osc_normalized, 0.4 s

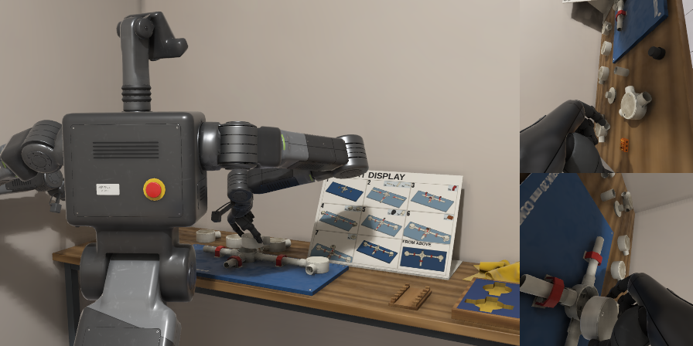R 414 -204 83, 31 -47 -83, 76 65 -8, 40, tips 15 10 124, 15 84 125, 6 45 63, -10 43 56, -22 42 51. L 520 319 103, 56 11 -82, -32 94 -9, 52, tips 15 -1 124, 15 -92 125, 6 -43 74, -10 -40 66, -22 -39 60. Base. Camera -1348 -410 540, 98 10 -15, 10 -100 -1

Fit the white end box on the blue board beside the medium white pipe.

[0.254, 0.546, -0.001, -0.008, -0.004, -0.334, 0.49, 0.000, 0.000, 0.000, 0.000, 0.000, 0.000, 0.000, 0.000, 0.000, 0.000, 0.000, 0.000, 0.000, 0.000, 0.000, 0.002, 0.003, -0.002, -0.003, 0.003, 0.000, -0.08, 0.000, 0.000, 0.000, 0.000, 0.000, 0.000, 0.000, 0.000, 0.000, 0.000, 0.000, 0.000, 0.000, 0.000, 0.000, 0.000, 0.000, 0.000]
